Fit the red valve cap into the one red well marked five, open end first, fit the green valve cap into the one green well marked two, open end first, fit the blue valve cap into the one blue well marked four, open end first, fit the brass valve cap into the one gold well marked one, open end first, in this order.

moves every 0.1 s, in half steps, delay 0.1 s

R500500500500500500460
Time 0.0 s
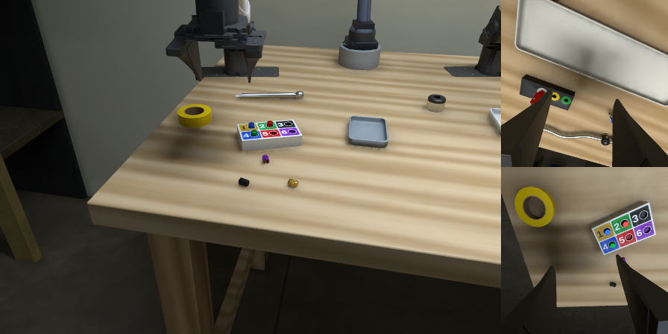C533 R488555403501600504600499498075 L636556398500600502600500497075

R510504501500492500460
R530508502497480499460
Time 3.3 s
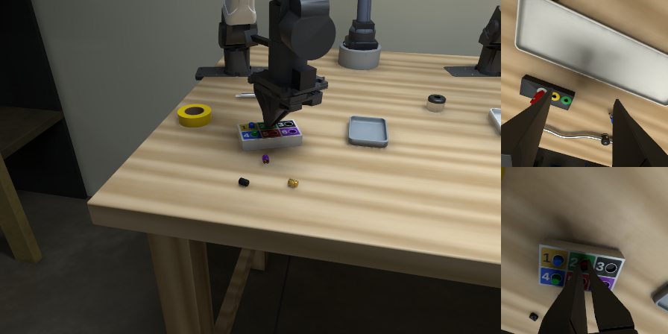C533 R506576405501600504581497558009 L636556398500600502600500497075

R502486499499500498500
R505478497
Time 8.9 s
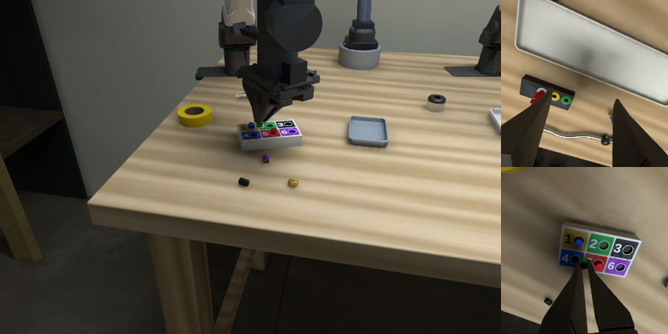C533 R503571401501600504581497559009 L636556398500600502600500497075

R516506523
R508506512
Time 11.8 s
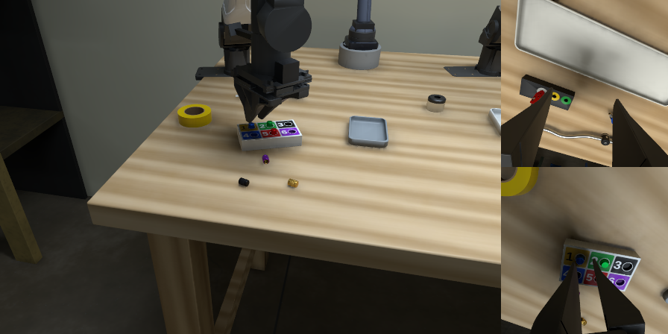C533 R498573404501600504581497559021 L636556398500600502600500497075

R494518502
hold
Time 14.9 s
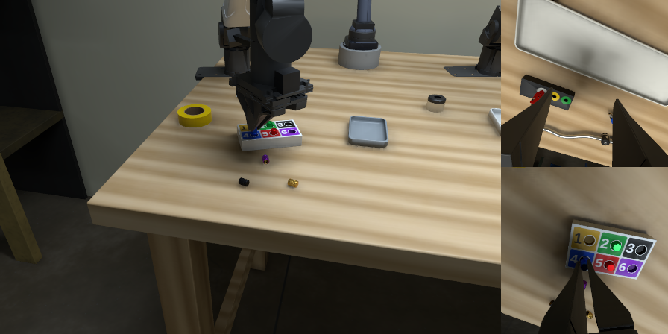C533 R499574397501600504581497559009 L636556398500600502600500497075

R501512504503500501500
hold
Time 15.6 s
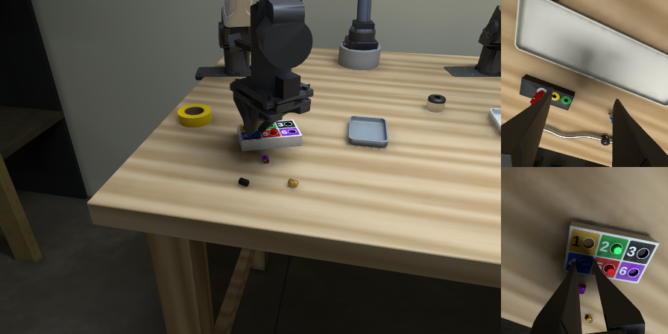C533 R499576397501600505581496559021 L636556398500600502600500497075

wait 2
R503484501499498498500
R507462493495496496500
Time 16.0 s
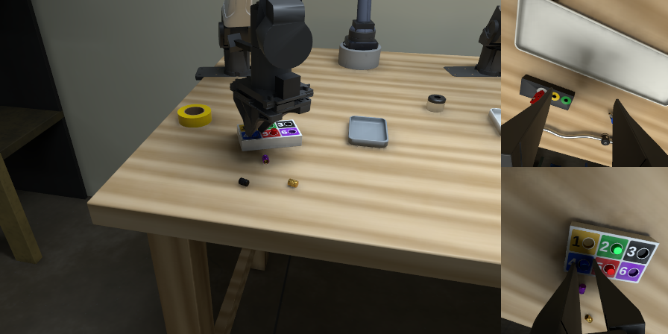C533 R499575397501600505581496559021 L636556398500600502600500497075

R516448477493488493500
R527448458489480488500
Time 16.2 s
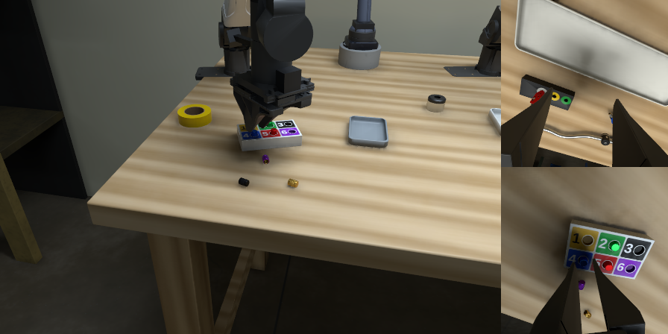C533 R500571396503600503579496561021 L636556398500600502600500497075

R537460440484474484500
R540478430483470482500
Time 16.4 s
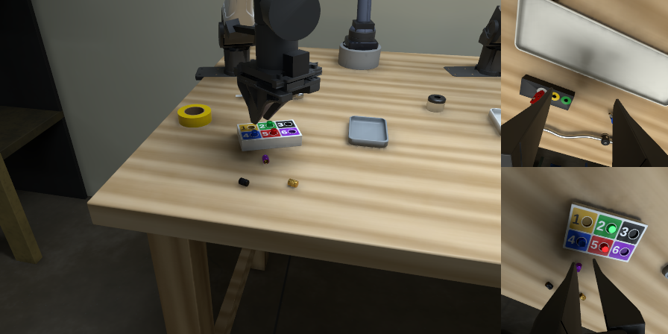C533 R503566390508600498574495568021 L636556398500600502600500497075

R539496426482468481500
R537508425482468481500
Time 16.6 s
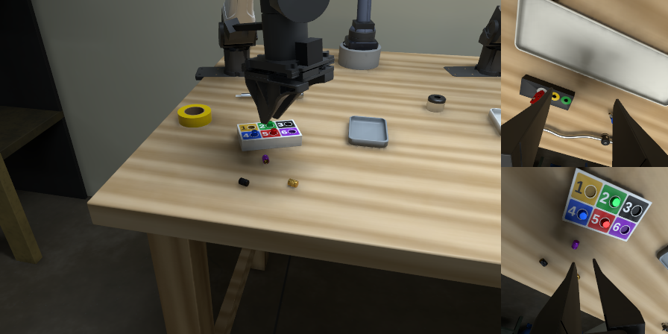C533 R507565384514599494566495575021 L636556398500600502600500497075

R539516426483470482500
R542520429486474486500
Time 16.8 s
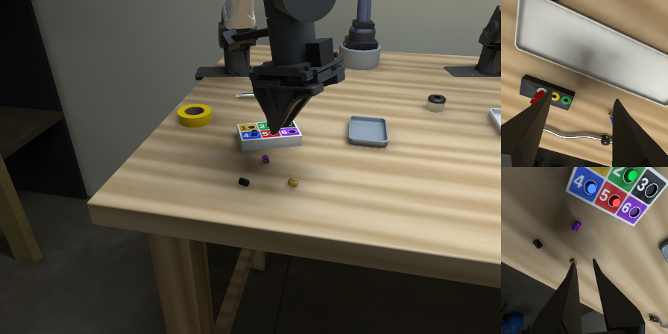C533 R510566377521597490558496581021 L636556398500600502600500497075

R531528441489480488500
R522534457492486491500
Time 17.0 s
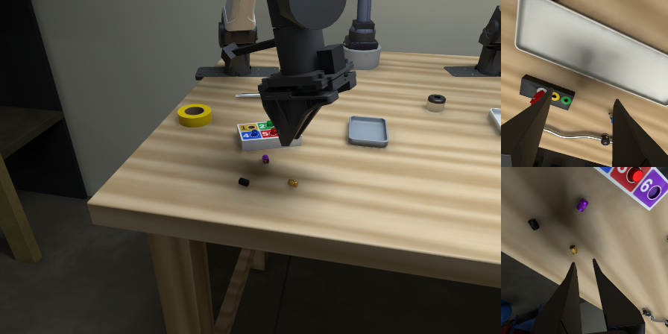C533 R513569371525596488553497585021 L636556398500600502600500497075

R515538476497492495500
R506536487499498498500
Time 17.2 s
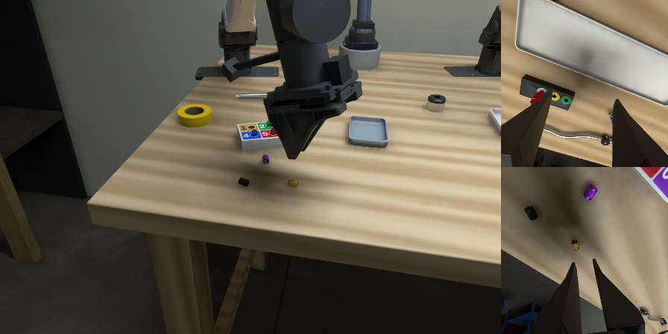C533 R514572369527595488550497586021 L636556398500600502600500497075

R502524496
R503514501
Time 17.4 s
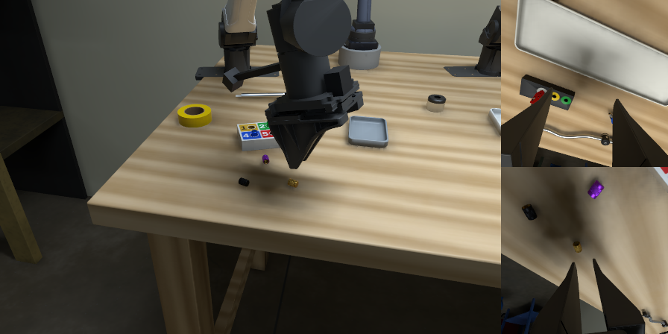C533 R514574368527595487550497586021 L636556398500600502600500497075

hold
hold
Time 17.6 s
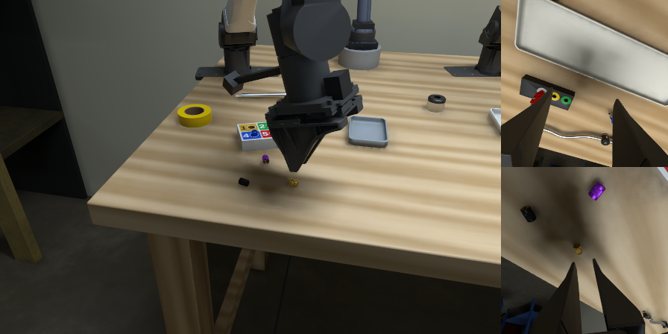C533 R514574368527595487550497586021 L636556398500600502600500497075

R493516497
R487524494501502502500
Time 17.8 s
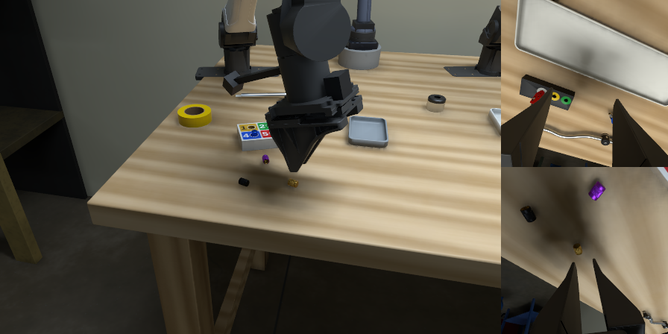C533 R514575368527595487550497586021 L636556398500600502600500497075

R488530493
R489532495
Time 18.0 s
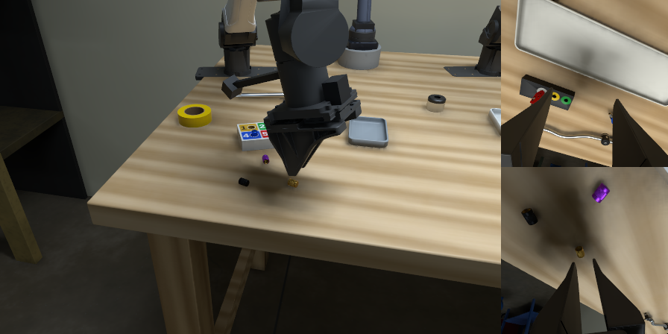C533 R513577367527595487551498586021 L636556398500600502600500497075

R493528497
R497524499
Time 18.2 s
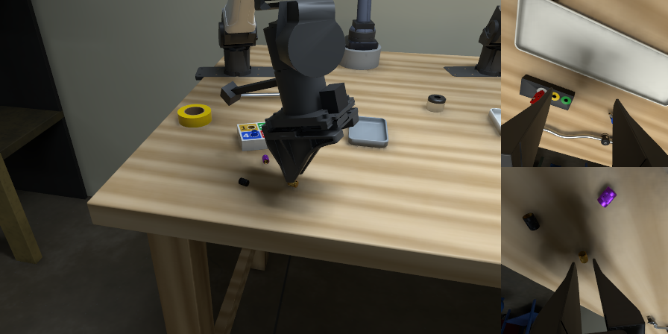C533 R512579367527595487551497586021 L636556398500600502600500497075

R500516500
hold
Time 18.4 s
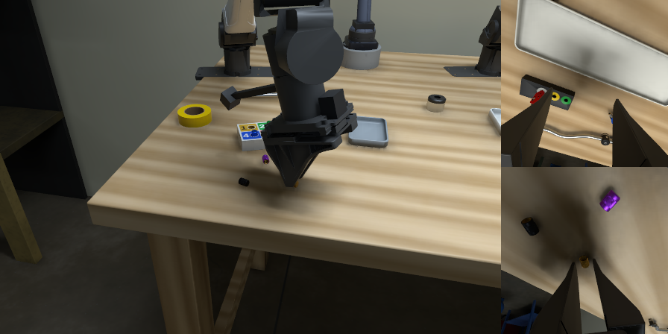C533 R513580367527595487551498586021 L636556398500600502600500497075

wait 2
R498508501503500501487
hold
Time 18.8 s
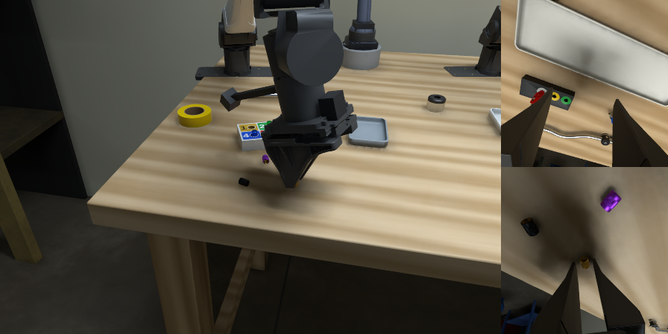C533 R513580367527595487551498586021 L636556398500600502600500497075

hold
R499504498501500502497
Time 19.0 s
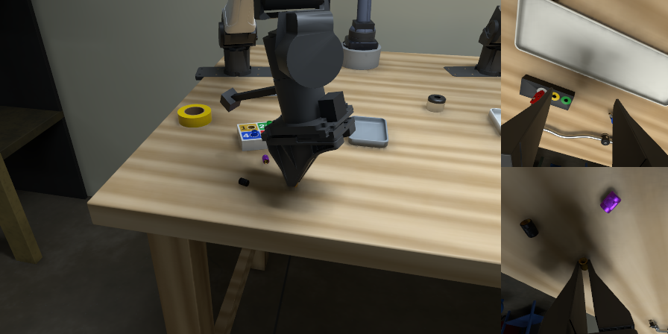C533 R513581367527596488551497586009 L636556398500600502600500497075

R497498499500494500500
R494486499499482498500
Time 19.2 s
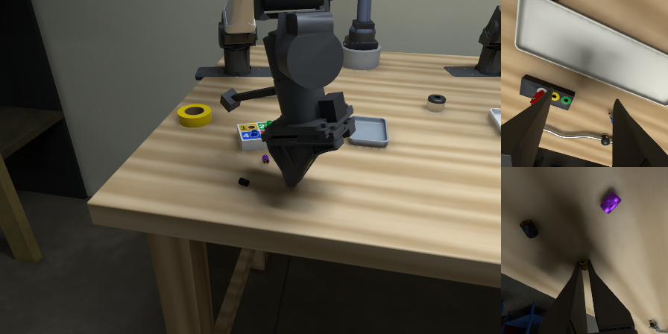C533 R513580367527596488551497586009 L636556398500600502600500497075

R497478502498470497500
R494472502498466497500
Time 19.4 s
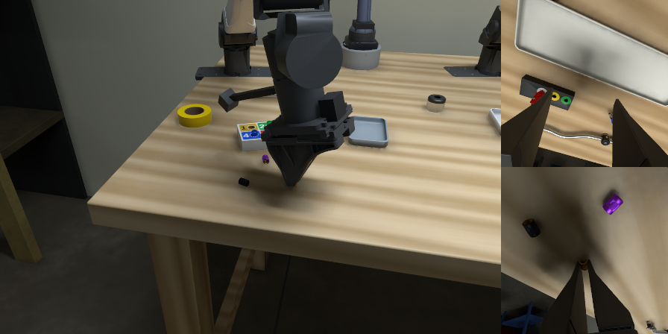C533 R512579367528595489545497589009 L636556398500600502600500497075

R490478507498464497500
R489482509498464497500
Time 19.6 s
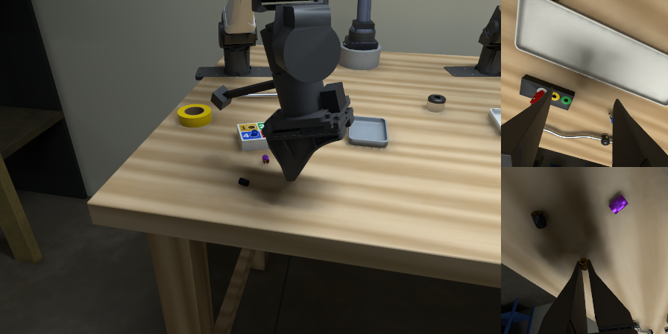C533 R512577367530595492534497594009 L636556398500600502600500497075

R487492513499462498500
R487494513499462498500
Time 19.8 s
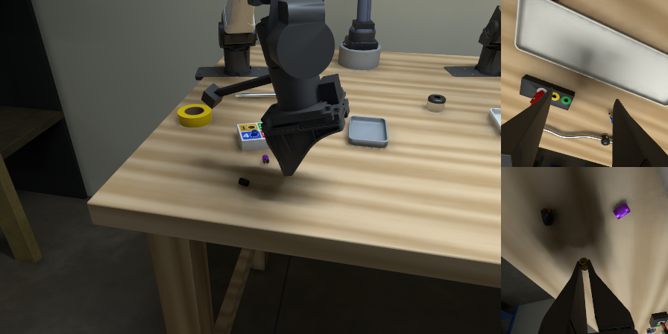C533 R511576369531595496523497597009 L636556398500600502600500497075

R487496513499464498500
R490500514499464496500
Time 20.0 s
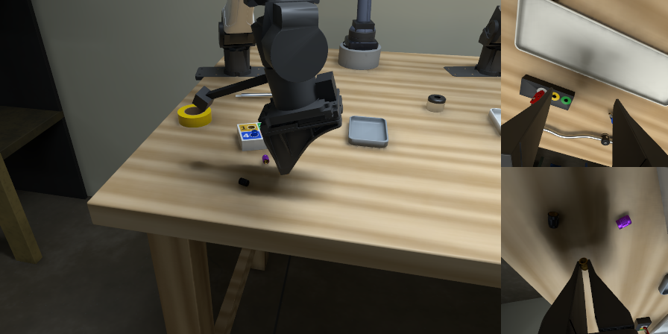C533 R509576370532595500510497599009 L636556398500600502600500497075

R492508513501462497500
R492514513501462497500
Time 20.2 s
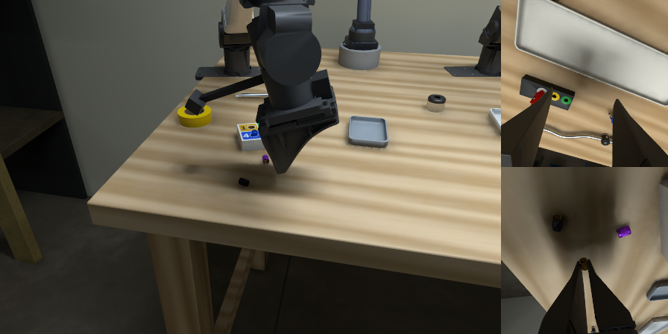C533 R509577371532595504499497600009 L636556398500600502600500497075

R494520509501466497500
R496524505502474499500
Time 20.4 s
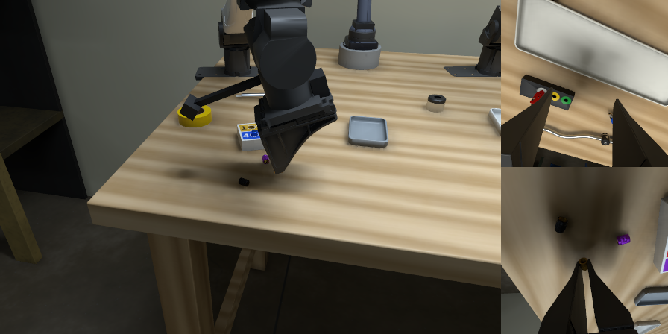C533 R508578372532594507486497599009 L636556398500600502600500497075

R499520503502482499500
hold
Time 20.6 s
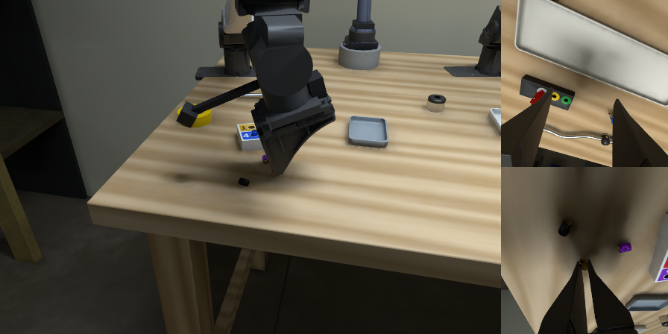C533 R508580372532594510478497598009 L636556398500600502600500497075

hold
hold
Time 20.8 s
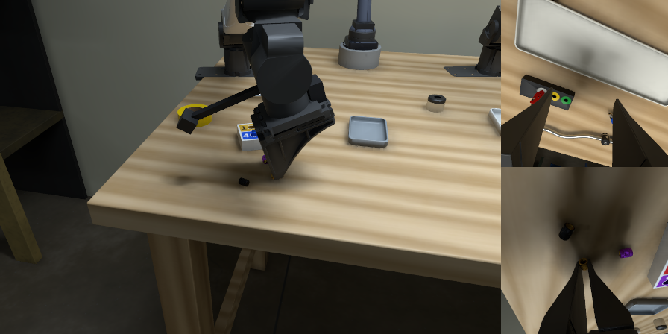C533 R508580372532594510476498597009 L636556398500600502600500497075

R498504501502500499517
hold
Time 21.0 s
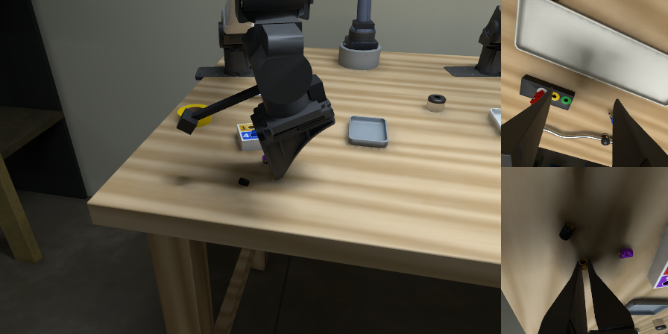C533 R508580372532594510476498597009 L636556398500600502600500497075

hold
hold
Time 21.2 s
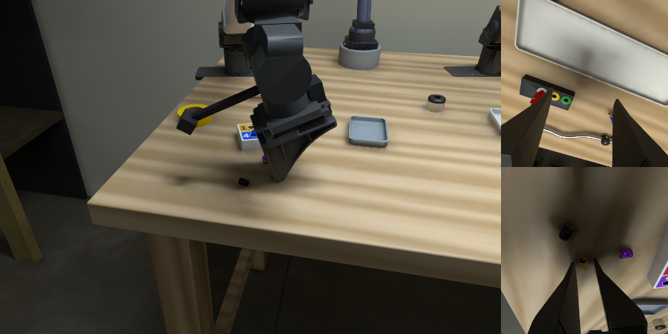C533 R508580372532594511476497597026 L636556398500600502600500497075

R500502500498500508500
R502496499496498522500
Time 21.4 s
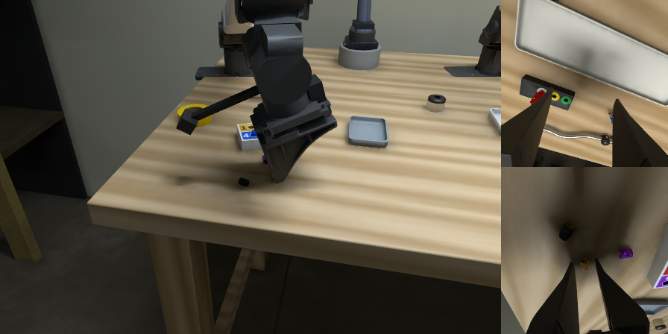C533 R508580372532594510476497597026 L636556398500600502600500497075

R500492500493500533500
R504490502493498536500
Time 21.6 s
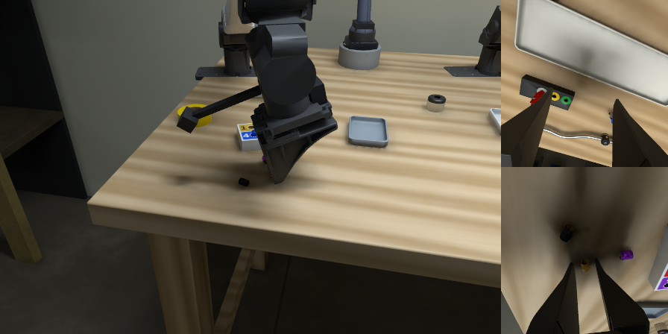C533 R508580372524597509476497597026 L636556398500600502600500497075

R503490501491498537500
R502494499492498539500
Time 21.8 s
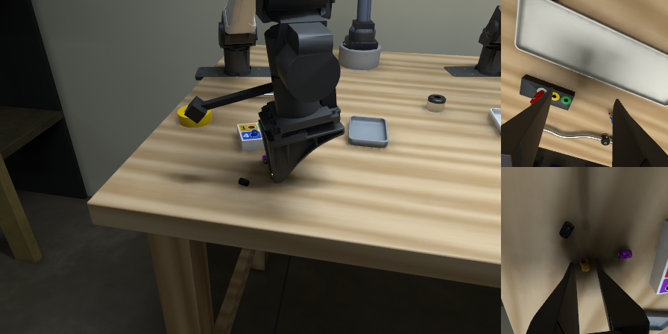C533 R508580372512599508476495597026 L636556398500600502600500497075

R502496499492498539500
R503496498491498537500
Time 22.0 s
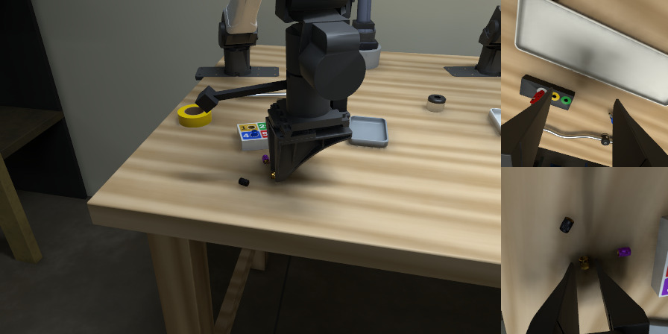C533 R508580372499600505476495597026 L636556398500600502600500497075

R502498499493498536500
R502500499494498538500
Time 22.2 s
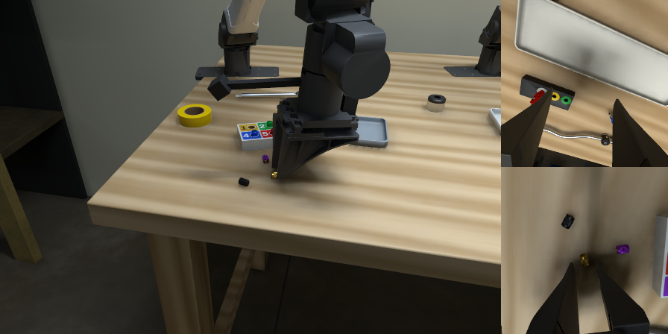C533 R508579372487599502475495597026 L636556398500600502600500497075

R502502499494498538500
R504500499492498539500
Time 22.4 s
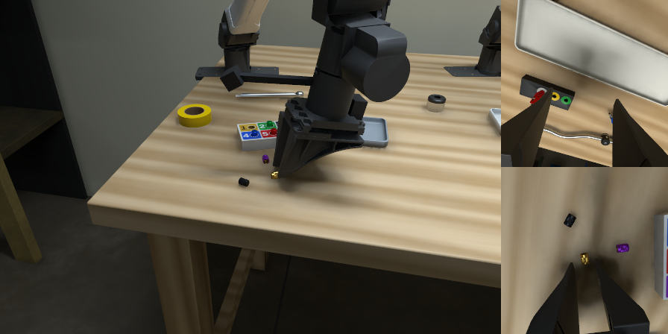C533 R508579372475597500476494597026 L636556398500600502600500497075

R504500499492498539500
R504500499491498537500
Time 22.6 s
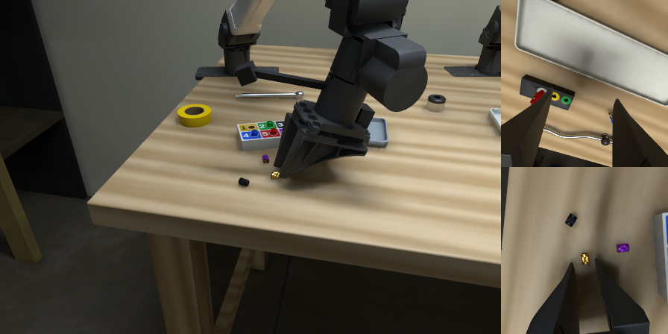C533 R508579372464593498476493597026 L636556398500600502600500497075

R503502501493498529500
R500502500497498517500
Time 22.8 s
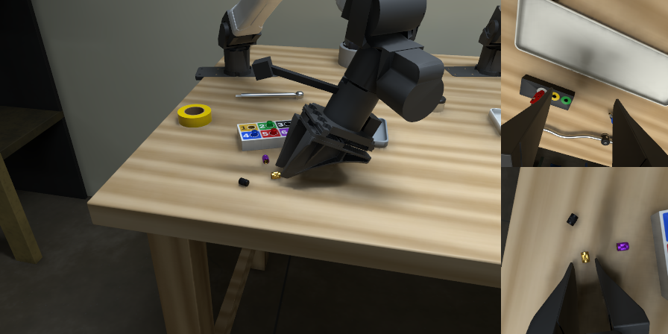C533 R509579372453588495476493597026 L636556398500600502600500497075

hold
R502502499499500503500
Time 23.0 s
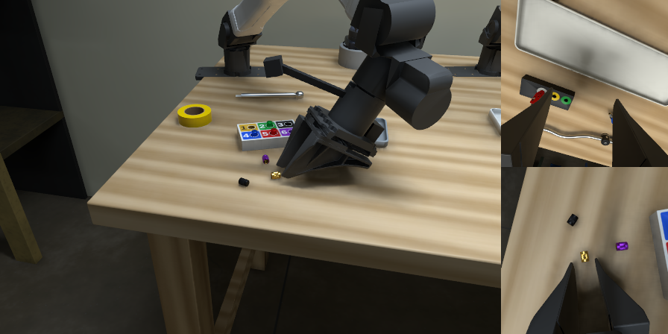C533 R509579372450586494476493597026 L636556398500600502600500497075

hold
hold
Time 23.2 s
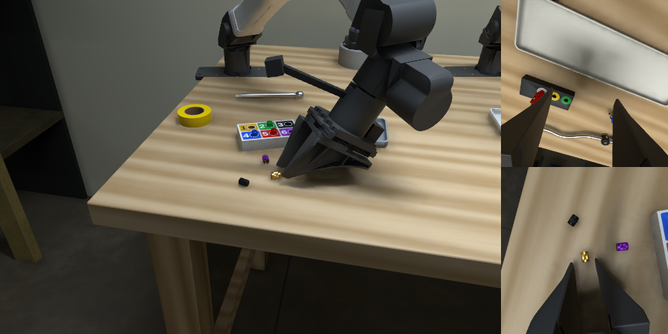C533 R509579372449586494476493597026 L636556398500600502600500497075

R493506500500502500495
R486510500
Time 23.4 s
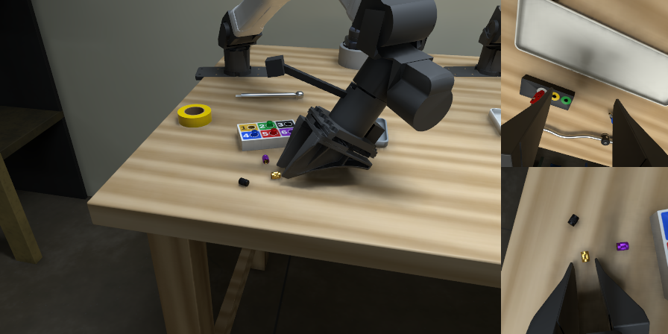C533 R508578372449586494476493597026 L636556398500600502600500497075

R488516503503502501500
R491516504503504501500
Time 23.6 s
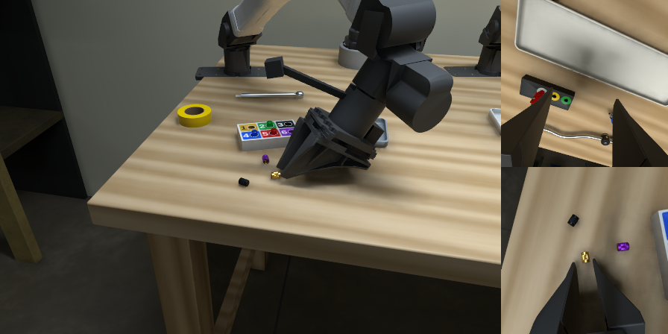C533 R508580372449586494476493597021 L636556398500600502600500497075

R494510502
hold
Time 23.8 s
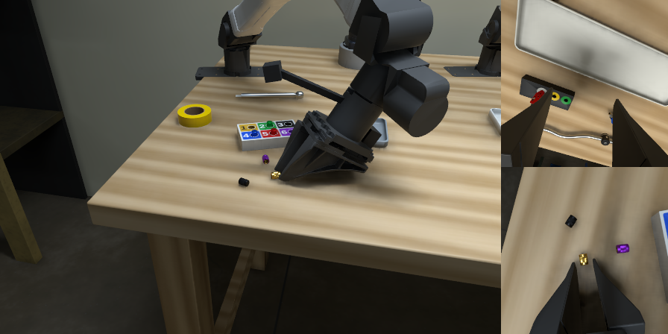C533 R507580372449586495477492597021 L636556398500600502600500497075

hold
R494510502503502501487
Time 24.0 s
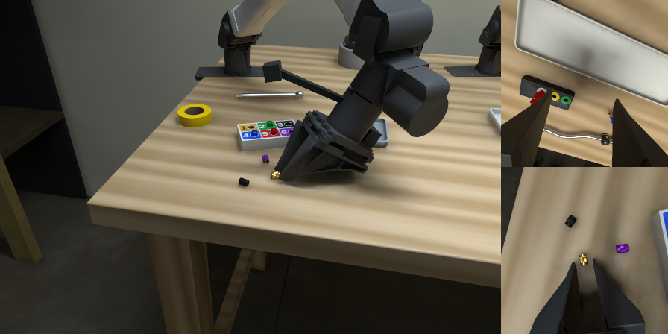C533 R507580372449586495477493597021 L636556398500600502600500497075

hold
hold
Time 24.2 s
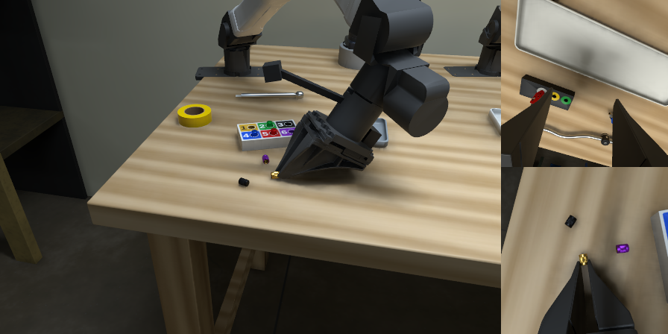C533 R507580372449586495477492597009 L636556398500600502600500497075

hold
R496502501502502499497
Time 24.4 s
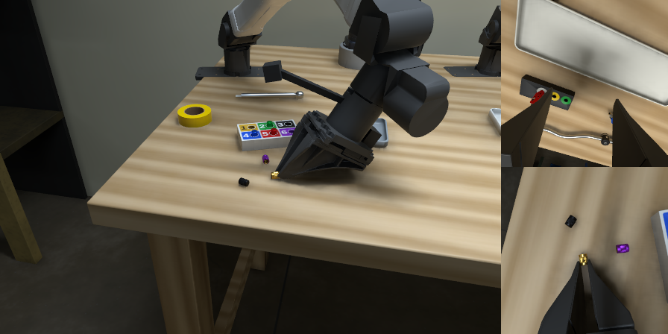C533 R507580372449586495477492597009 L636556398500600502600500497075

R499488498499502498505
R499474498497504495500
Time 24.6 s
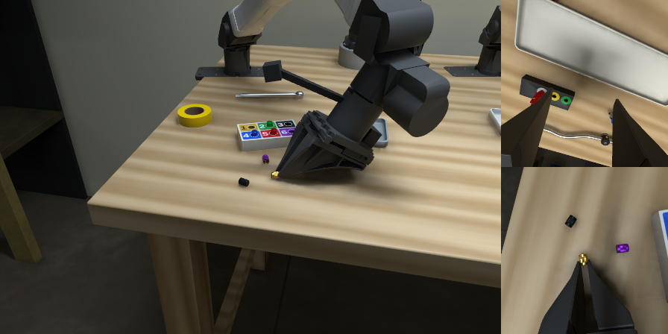C533 R508579372449586495477492597009 L636556398500600502600500497075

R497464499493510490500
R497456502491516482500
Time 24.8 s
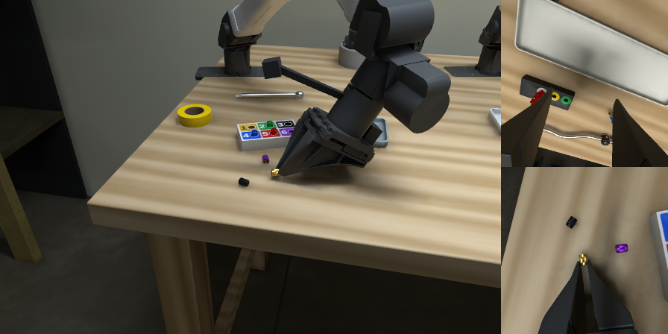C533 R507578372451587495479493598009 L636556398500600502600500497075

R499452506486520476500
R499454510483522471500
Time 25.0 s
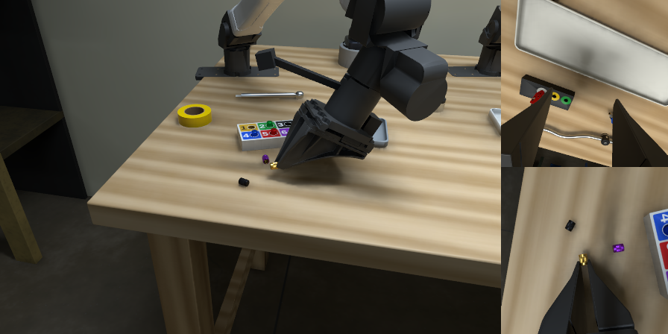C533 R507574373457590495485498599009 L636556398500600502600500497075

R497462514483524468500
R493472519484524469500
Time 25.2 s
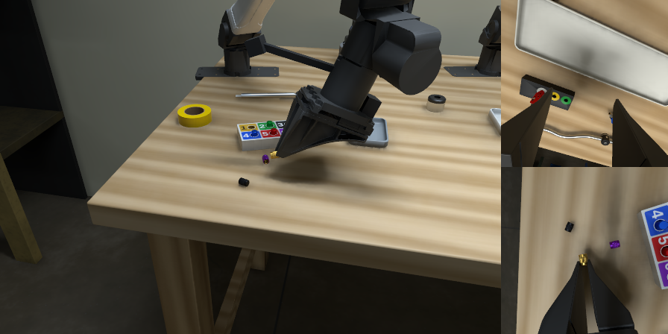C533 R507570374466594492493505600009 L636556398500600502600500497075

R493478522487524470500
R492482524487524470500
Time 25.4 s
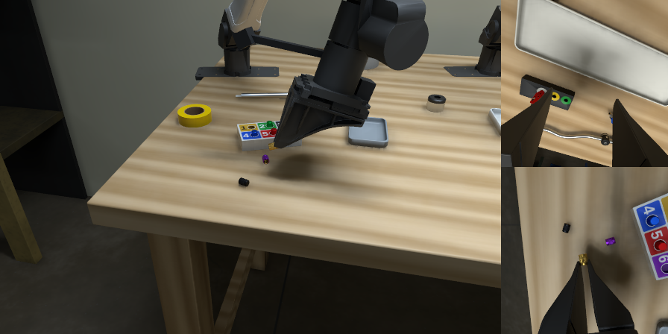C533 R506569376474596491501510599009 L636556398500600502600500497075

R493480522484526469500
R491482523483526468500
